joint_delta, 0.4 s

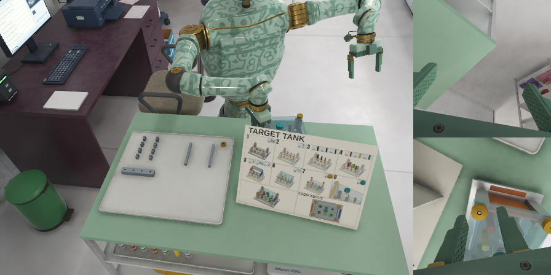R joints 102 29 -91 94 129 -109 3, 505 -114 148, 0 1 -100, -99 -13 0, 37. L joints 133 85 -107 127 119 -102 74, 428 379 231, 38 0 -92, 0 100 0, 110. Torso joints 306. Base. Camera 1312 -477 1056, -67 13 -73, 28 96 -8

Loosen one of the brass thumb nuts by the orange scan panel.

R527488445488488567762500 L500500500500500501499500 B500500500
